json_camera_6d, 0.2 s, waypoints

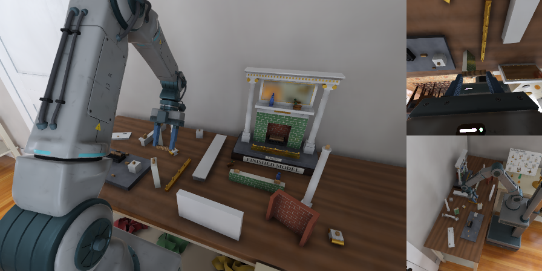R -139 32 684, -15 99 4, 94 16 -31, 55. Base. Camera 525, -2 -85 -52
{"arm": {"position": [-0.139, 0.032, 0.684], "rotation": [0.309, 0.009, 0.951, 0.939, 0.158, -0.307], "gripper": 0.055}, "base": [0.000, 0.000, 0.000]}

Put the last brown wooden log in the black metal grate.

{"arm": {"position": [-0.194, 0.034, 0.688], "rotation": [0.319, 0.011, 0.948, 0.933, 0.174, -0.316], "gripper": 0.045}, "base": [0.000, 0.000, 0.000]}
